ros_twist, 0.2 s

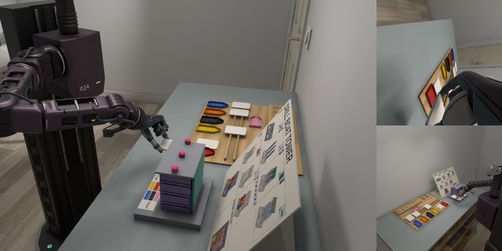R 479 -58 909, 56 21 -80, -33 94 2, 36, tips 13 5 105, 13 71 105, 5 38 53, -8 34 48, -18 34 44. Base. Camera 996 -731 1419, -47 74 -47, 84 54 1

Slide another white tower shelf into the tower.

twist: {linear: {x: -0.033, y: -0.144, z: 0.002}, angular: {x: 0.00, y: -0.04, z: -0.01}}
gripper: {position: 0.021}
thumb: {thumb_x: 0.000, thumb_y: 0.000, thumb_z: 0.000}
index: {index_x: 0.000, index_y: 0.000, index_z: 0.000}
middle: {middle_x: 0.000, middle_y: 0.000, middle_z: 0.000}
ring: {ring_x: 0.000, ring_y: 0.000, ring_z: 0.000}
little: {little_x: 0.000, little_y: 0.000, little_z: 0.000}
cmd_vel: {linear: {x: 0.000, y: 0.000}, angular: {z: 0.00}}
